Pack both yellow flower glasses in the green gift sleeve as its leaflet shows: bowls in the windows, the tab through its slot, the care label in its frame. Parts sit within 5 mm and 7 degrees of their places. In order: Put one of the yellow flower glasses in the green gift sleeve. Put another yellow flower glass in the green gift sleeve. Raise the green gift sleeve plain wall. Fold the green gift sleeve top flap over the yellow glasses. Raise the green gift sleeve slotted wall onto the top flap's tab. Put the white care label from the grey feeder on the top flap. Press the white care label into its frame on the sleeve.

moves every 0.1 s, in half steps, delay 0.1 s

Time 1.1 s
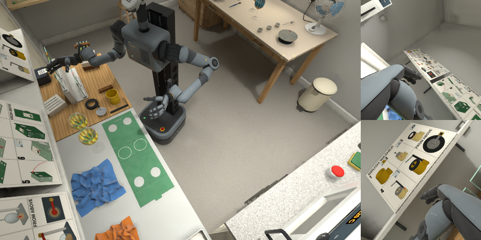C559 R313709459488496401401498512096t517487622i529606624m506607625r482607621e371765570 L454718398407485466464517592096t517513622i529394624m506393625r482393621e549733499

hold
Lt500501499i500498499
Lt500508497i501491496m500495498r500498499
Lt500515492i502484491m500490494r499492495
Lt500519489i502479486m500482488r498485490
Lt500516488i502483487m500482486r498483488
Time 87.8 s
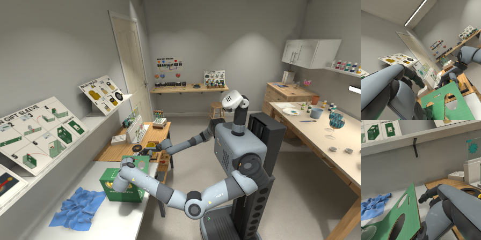C529 R412701468453559434414486549051t518501624i528593625m506544575r487540567e538688523 L415671419487581557519559421030t516486623i526423625m506457575r487460567e506665351

R466450466492466492500 Lt501502500
R463450461491468487500e415380543
R462448456492472483500e414382524
R459444453494476484500e418398502
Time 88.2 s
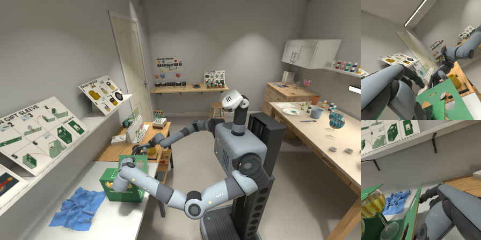C529 R406692460472557423405494530052t517500623i528593625m506544575r487540567e526671531 L415671419487581557519559421030t517486623i526423625m506457575r487460567e506665351

R465448447496482484500 L500500500
R472454444498488485500t500501501 L501500502t500502501
R482464447500492485500 L501500504
R487472451501494490500
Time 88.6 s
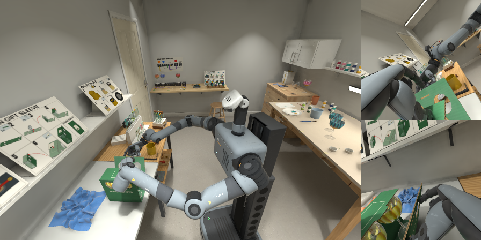C529 R400682449489557419402506518052t516500623i528593625m506544575r487540567e511656529 L415671419487581557519559421030t517486624i526423625m506457575r487460567e506665351

R493480452500496494500
R495484451499498496500t501500500
R494486455
R496488462t502499500
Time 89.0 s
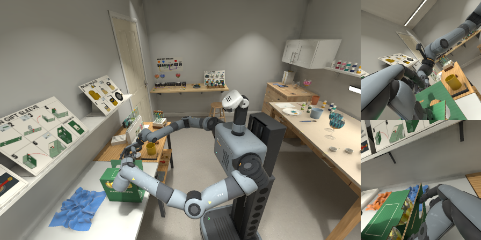C529 R398677438494557418402510515051t516500624i528593625m506544575r487540567e503656522 L415671419487581557519559421030t517487624i526423625m506457575r487460567e506665351

R499494475
R499498487 Lt500501499
hold
R500500500
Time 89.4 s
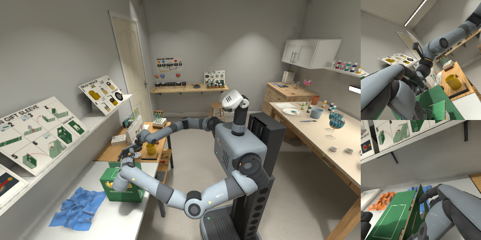C529 R398676434493557418402510515052t518500624i528593625m506544575r487540567e501657520 L415671419487581557519559421030t517486623i526423625m506457575r487460567e506665351

hold
Lt499502500
hold
Rt500499500 L500502500
hold
L501502498t499502501
hold
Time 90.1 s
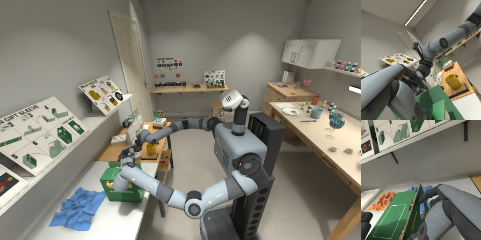C529 R398676434493557418402510515053t517499624i528593625m506544575r487540567e501657520 L415671419487581557519559421030t517486623i526423625m506457575r487460567e506665351

hold
Rt499500500
R500500494
R499500487
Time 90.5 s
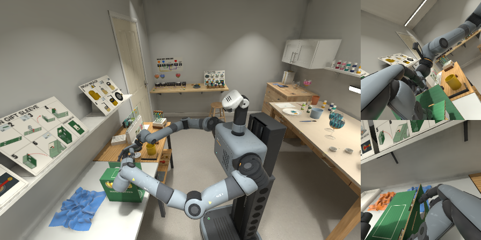C529 R398676434493557418402510515053t517499624i528593625m506544575r487540567e501657520 L415671419487581557519559421030t517486624i526423625m506457575r487460567e506665351

R499500481 Lt500501500
R498500479t500501500
R498500479t501504500i500497500
R497498481t501509501i500492501m500500497r500500498
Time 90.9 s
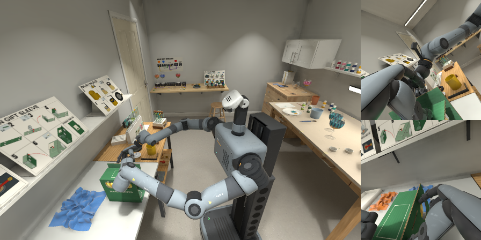C529 R398676430493557418402510515052t516499624i528593625m506544575r487540567e500658518 L415671419487581557519559421030t517486624i526423625m506457575r487460567e506665351

R498498485t501513501i499488501r500500497
R500500492t500507500i499493500m500500497r500500497
Rt500501500i500499500m500500497r500500497 Lt500502499
Rt500496500i500504500m500500497r500500497
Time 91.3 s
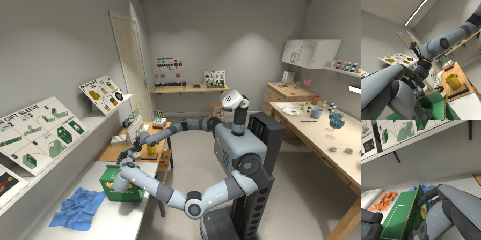C529 R397676428493557418402510515037t517510624i527583626m506544572r487540564e499659516 L415671419487581557519559421030t517486624i526423625m506457575r487460567e506665351

Rt500494500i500505500m500500497r500500497
R500498506t500494499i500505499r500501499 Lt500501500
R501494517t500495499m500500501r500501501e504484514
R502488530t500495499i500505499m500500506r500500506e507480519
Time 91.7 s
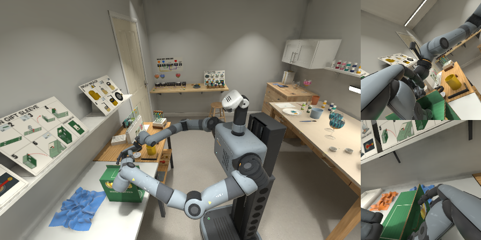C529 R398676429493557418402510515046t516504624i527589625m506544568r487541561e499659517 L415671419487581557519559421030t517486623i526423625m506457575r487460567e506665351

R505486535
R510482538i500502500m500500504
R518474540
R525464544 Lt500501501
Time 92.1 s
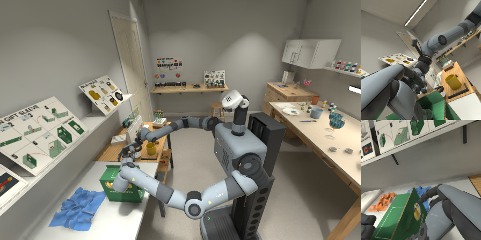C529 R400671438493557418402510515052t516500623i528593625m506544575r487540567e503654523 L415671419487581557519559421030t517487623i526423625m506457575r487460567e506665351

R532462548
R529464543
R522474531 Lt501501500
R512484518
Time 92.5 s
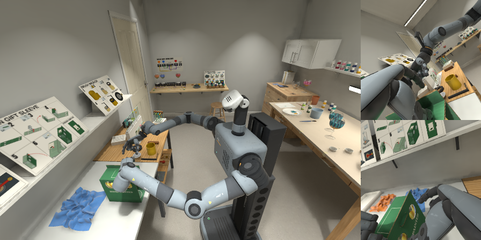C529 R405665446493557418402510515052t516500623i528593625m506544575r487540567e509649529 L415671419487581557519559421030t516487624i526423625m506457575r487460567e506665351

R505494505 Lt501500500
hold
hold
hold
L501488498
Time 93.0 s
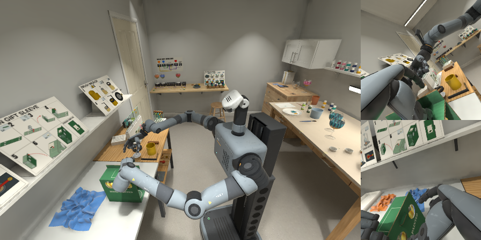C529 R406663447493557418402510515052t516500623i528593625m506544575r487540567e511647531 L415671419487581557519559421030t517486624i526423625m506457575r487460567e506665351

L500476492t500501500
L499464483t500499500
L499462475
L499464460
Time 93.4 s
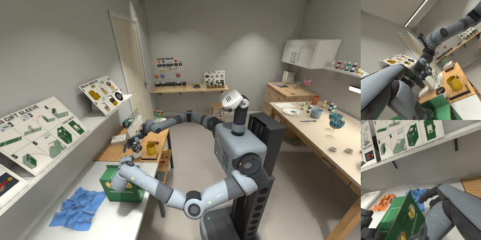C529 R406663447493557418402510515052t516500623i528593625m506544575r487540567e511647531 L415665417487581557519559421030t517486624i526423625m506457575r487460567e506663350

L497466445
L495470436
L496472439
L498478454
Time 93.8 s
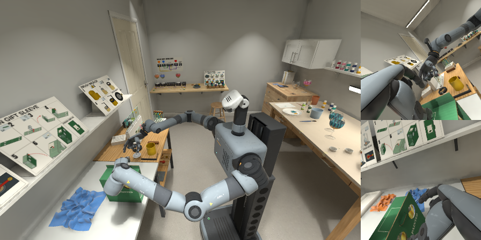C529 R406663447493557418402510515052t516500623i528593625m506544575r487540567e511647531 L414658405487581557519559421029t517486624i526423625m506457575r487460567e505660346

L498486470
L500494485
hold
hold
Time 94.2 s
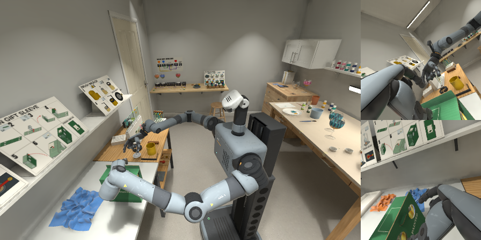C529 R406663447493557418402510515052t516500623i528593625m506544575r487540567e511647531 L414656399487581557519559421029t517486624i526423625m506457575r487460567e505657343

hold
Rt500498500i500502500 L500500500
Rt500494500i500506500
Rt501491500i501509500
Rt501490499i501508499
Ri501506499
hold
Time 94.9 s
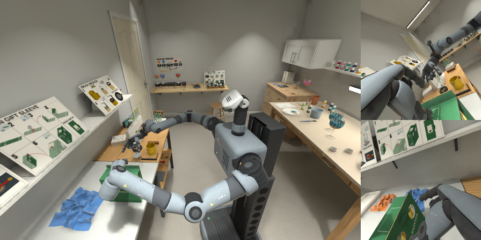C529 R406663447493557418402510515068t517489623i529603624m506544575r487540567e511647531 L413656399487581557519559421029t517486624i526423625m506457575r487460567e505657343

hold
hold
R504510509509504507500t500502501i500497501 L502496501
R509522519515508514500t500507502i499492501 L502490501
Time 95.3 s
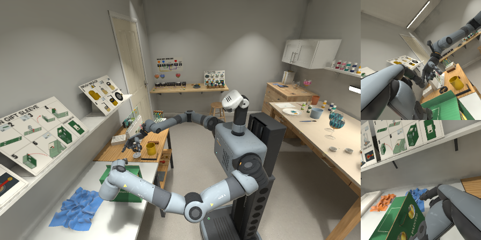C529 R406663447493557418402510515069t517487622i529604624m506544575r487540567e511647531 L413656399487581557519559421029t517486624i526423625m506457575r487460567e505657343

R513532527519510520500t500511501i499489500 L504484499
R515536529525512523500t500513501i499490500 L504478501
R515538529527514524500 L506472502
R515538527524514525500i500494499 L506468502
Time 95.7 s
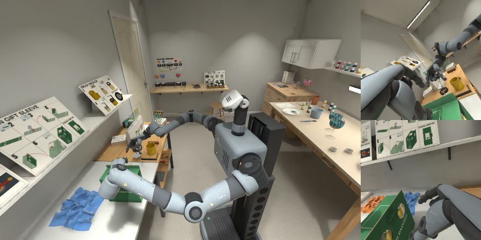C529 R408670453479567429403494523053t517498625i528591626m506544575r487540567e516648534 L414653399487581557519559421029t517486624i526423625m506457575r487460567e505656343

R517540528524512525500t499504498i499491499 L506464500
R517540530526512526500t499509499i499490499 L506462500
R515542529526514526500t500511500i499488500 L506464502
R514542531526514526500t500511500i499495500 L506468502
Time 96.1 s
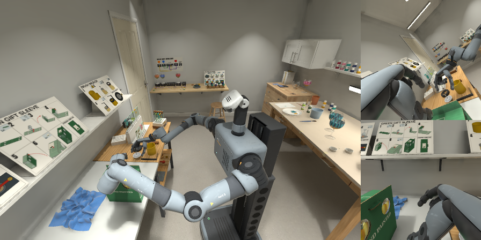C529 R411678460460573445409471528039t517507623i527581625m506544575r487540567e523658536 L415645399487581557519559421029t517486624i526423625m506457575r487460567e504654342

R514542531527512524500t500510500i499495500e536554491 L504474499
R513542528525512523500t500498500e534552489 L504480499
R510536524521512520500t501505499i499488498m500500498r500500498e531550486 L504486501
R510528517517508515500t500501500i500498500m500500501r500500501e524538488 L502492501
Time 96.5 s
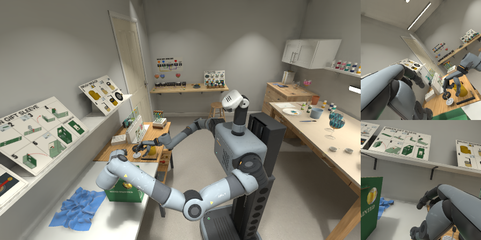C529 R413687467442573464419450529024t517518624i526573625m506544575r487540567e531670534 L416640400487581557519559421029t517486624i526423625m506457575r487460567e504651342

R506516510508504508500t500504500m500500501r500500501e514520494 L500496500
Rt500508499i500496499m500500499r500500499 L500498500
Rt500502500i500502500m500501500r500500499
Rr500500501
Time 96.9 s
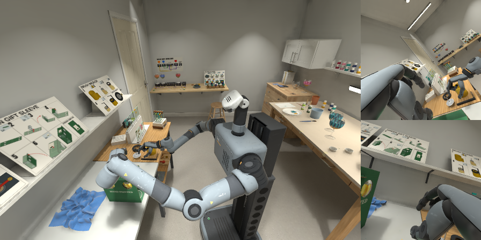C529 R414691470435570471424442528016t517523623i525567624m506544574r487540566e534675532 L416638400487581557519559421029t517486624i526423625m506457575r487460567e504651342

Rm500500501r500500501
B501500497
Rt500499500 B502500492
B504500486
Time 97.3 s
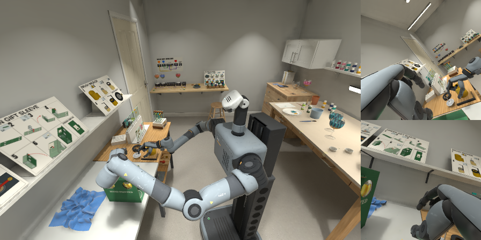C529 R414691470435570471424442529020t517521623i526572624m506544575r487540567e535675533 L416638400487581558518559421029t517486624i526423625m506457575r487460567e503651343

B505500479
B506500474
L499500502 B508500468
R501500502 L501500502 B510500464
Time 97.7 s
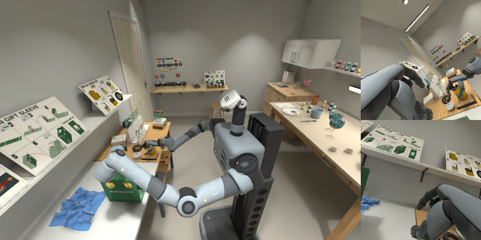C529 R415691479434571475426442533020t517521623i526572624m506544575r487540567e539675535 L413638409490581558514559420029t517486624i526423625m506457575r487460567e497651347

L499500502 B511500458
B512499454
B514499449
R501500502 L501500502 B515499445
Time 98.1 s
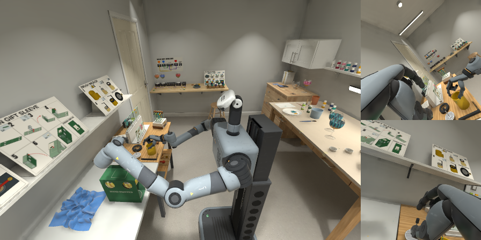C529 R419691498431571483430442542020t517521623i526572624m506544575r487540567e548675539 L408638429498581559504559419029t517486624i526423625m506457575r487460567e484651357

B516499441
L499500502 B516499437
B518499433
L501498502499500502500 B519499429
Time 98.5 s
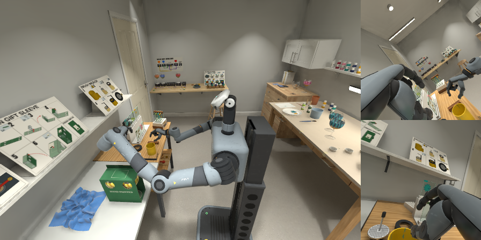C529 R428691525429571496439442553020t517521623i526572624m506544575r487540567e563675542 L406638459508581558490559420029t517486624i526423625m506457575r487460567e467651375

B520498425
R501500502 B520498423
L502500501 B521498421
B521498420
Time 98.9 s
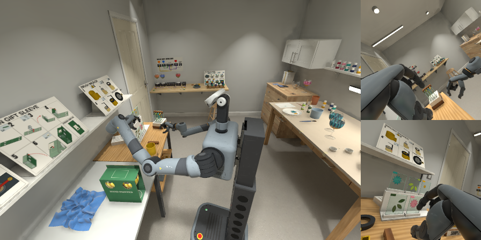C529 R450691561430571513454442567020t517521623i526572624m506544575r487540567e587675543 L411638503522581554470559425029t517486624i526423625m506457575r487460567e448651409

B522498418
B523498416
B523498416
B523498414
